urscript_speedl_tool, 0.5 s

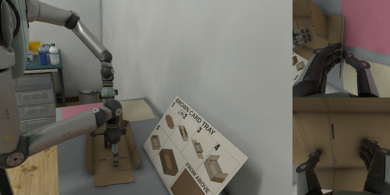R -101 651 709, 1 100 1, -30 0 95, 105, tips 0 -63 145, 23 61 146, 0 60 146, -23 60 146. L -164 610 981, 11 89 -45, -19 46 87, 0, tips 0 9 144, 23 -7 146, 0 -6 147, -23 -6 146. Base. Camera 670, 3 45 89, 100 -8 0

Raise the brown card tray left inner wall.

speedl(in_tool([0.000, 0.000, 0.000, 0.00, 0.00, 0.00]), a=5) # right
rq_move(74) # right
set_thumb([0.000, 0.000, 0.000]) # right
set_index([0.000, 0.000, 0.000]) # right
set_middle([0.000, 0.001, 0.003]) # right
set_ring([0.000, 0.000, 0.000]) # right
speedl(in_tool([0.001, -0.065, -0.032, -0.42, 0.01, -0.01]), a=5) # left
rq_move(255) # left
set_thumb([0.000, 0.000, 0.000]) # left
set_index([0.000, 0.000, 0.000]) # left
set_middle([0.000, 0.000, 0.000]) # left
set_ring([0.000, 0.000, 0.000]) # left
set_base([0.000, 0.000, 0.000])
